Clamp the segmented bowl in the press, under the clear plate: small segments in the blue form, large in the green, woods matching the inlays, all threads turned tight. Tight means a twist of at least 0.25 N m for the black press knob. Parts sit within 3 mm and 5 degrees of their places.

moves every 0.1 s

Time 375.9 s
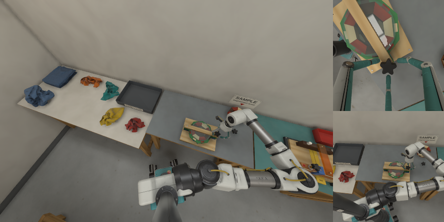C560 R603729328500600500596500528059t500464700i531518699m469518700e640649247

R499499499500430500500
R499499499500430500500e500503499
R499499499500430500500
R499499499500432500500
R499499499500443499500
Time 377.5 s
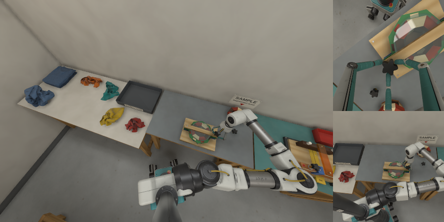C560 R604729328500600500492500600039t500475700i522513699m478513700e640650247

R498499497500526500500t500502498i497498499m504498498
R497499499500539500500t500506497i493496497m508496496
R496499500500553500500t500511498i488494497m512493497e500500500
R496498500500564500500t500510498i487495497m511493497e500500500
R496498501501570500500t500511498i488495497m512492497e499501502
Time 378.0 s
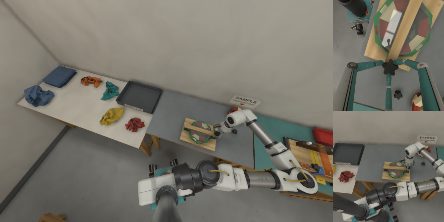C560 R603729327500600500557500582033t500477699i520510698m481513699e640650247

R497498502500573500500t500507499i493497499m508493498e500502502
R497499502500574500500
R498499503500574500500
R499499503500574500500
R499499503500574500500e500501502
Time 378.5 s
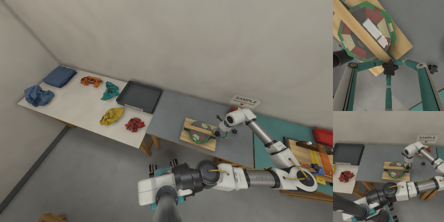C560 R602729329500600500599500488034t500477699i520511699m480512699e640649249

R500499503500574500500
R501499502500574499500
R501499502500574499500e501500498
R502499501500574499500
R502499501500574500500
